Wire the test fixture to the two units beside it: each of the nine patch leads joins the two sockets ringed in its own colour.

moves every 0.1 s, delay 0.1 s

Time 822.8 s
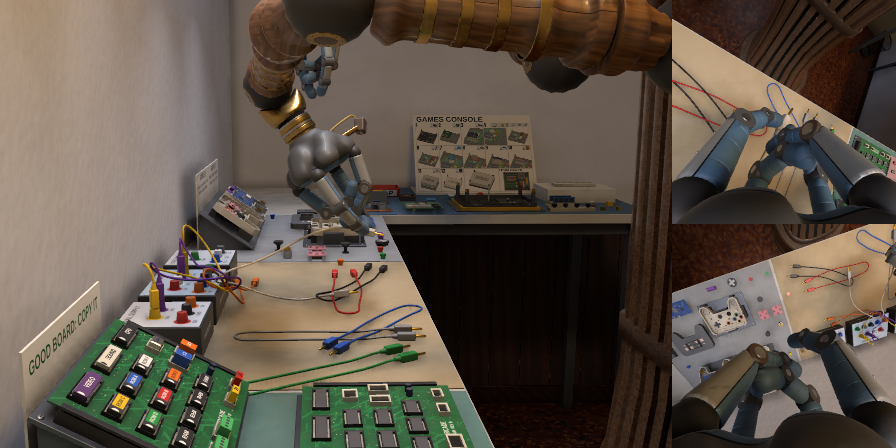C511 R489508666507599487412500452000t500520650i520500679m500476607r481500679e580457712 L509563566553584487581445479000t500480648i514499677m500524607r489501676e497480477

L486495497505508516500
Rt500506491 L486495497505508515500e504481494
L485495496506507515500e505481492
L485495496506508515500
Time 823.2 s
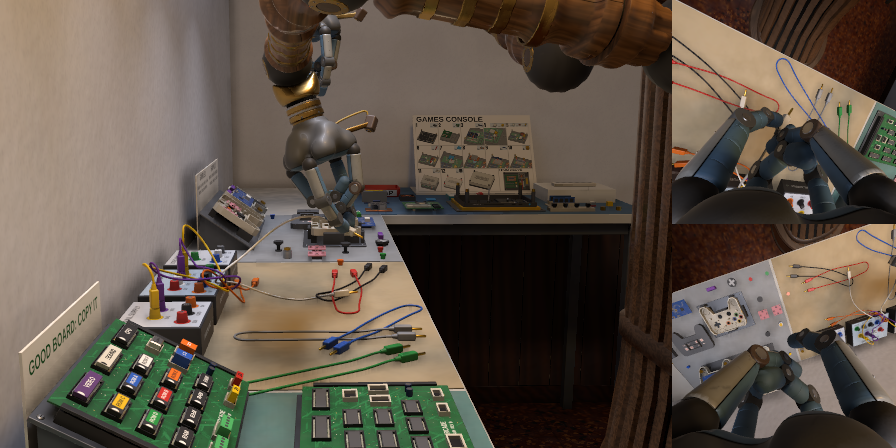C511 R489508666507599487412500452000t500520648i520500679m500476608r481500679e580457712 L500562565528596489588470463000t500480648i514499677m500524608r489501676e500469473

Rt500506493 L484496495507508515500
L483496495507508515500
Rt500506494 L482495495508508514500
Rt500506494 L481495495508508514500e507491480
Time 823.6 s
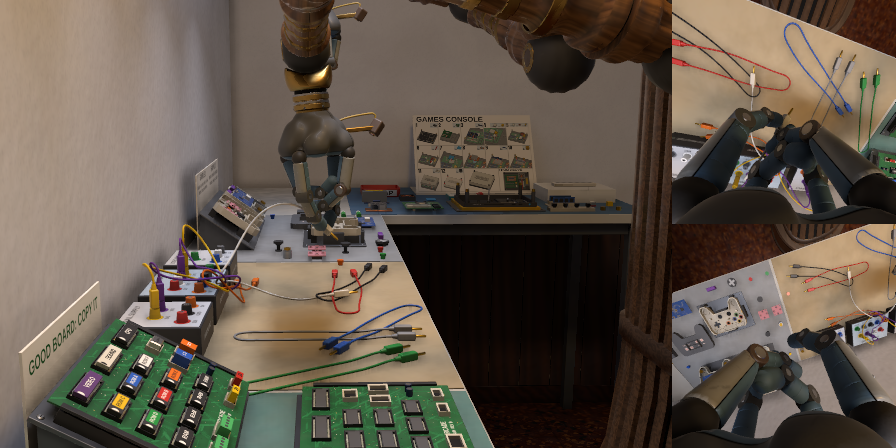C511 R489508666507599487412500452000t500520649i520500679m500476607r481500679e580457712 L491560564505600498587495450000t500480648i514500677m500524607r489501676e502464465

Rt500506495 L478495493508508514500e508491477
L477495493509508514500e508496475
L476495493510508513500e508502473
Rt500506491 L474495492510509513500e508506471
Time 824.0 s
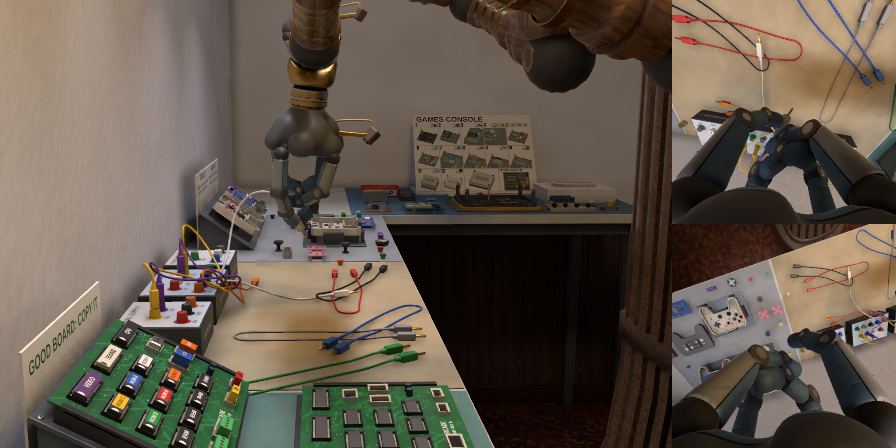C511 R489508666507599487412500452000t500520650i520500679m500477608r481500679e580457712 L480558562485598512578519441000t500480648i514500677m500525607r489501676e506461454

L473496492510509513500e508510471
L472497492511508512500e509513470
Rt500506493 L471497492511508512500e509519469
L470498492512509512500e510522468
